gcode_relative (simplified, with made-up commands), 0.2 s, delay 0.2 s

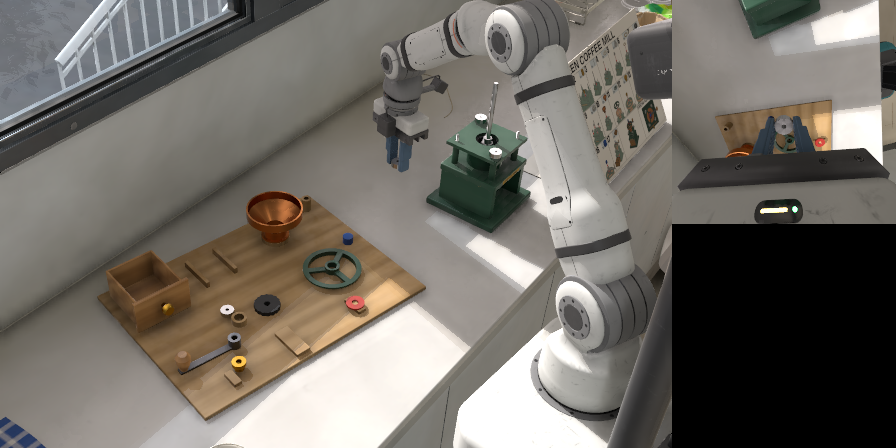R 605 -191 210, -2 0 -100, -98 18 2, 25. Base. Camera -281 953 1233, 52 -57 -64, -73 -69 2

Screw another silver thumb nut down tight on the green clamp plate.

G91 G1 X-1.1 Y-46.0 Z17.7 A0.6 B0.4 C12.1 S0.2
